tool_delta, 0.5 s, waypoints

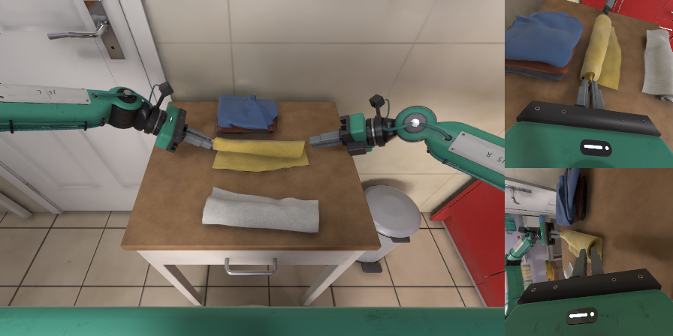R 160 449 432, -84 49 24, 54 82 21, 9. L -118 471 451, 83 56 3, 4 -1 -100, 5. Base. Head 0 52. Camera 1299, 0 79 61, 100 0 0

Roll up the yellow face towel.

R508480482511495524543 L500500500500500500495 B500500500 E500500
